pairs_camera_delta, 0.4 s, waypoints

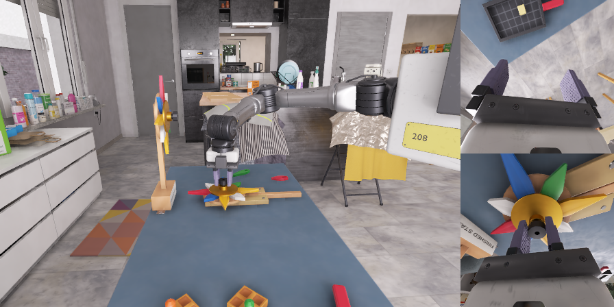R -22 86 842, 1 96 30, 99 3 -13, 29. L 309 42 226, -23 85 48, 60 -26 75, 94. Base. Camera 1159, -1 -95 -30

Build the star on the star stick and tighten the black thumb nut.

R: position x=+0 y=+0 z=+0 rotation rx=+0.1 ry=+5.3 rz=+1.6 grip=+15 | L: position x=+0 y=+0 z=+0 | base forward=+0 left=+0 turn_left=+0.0
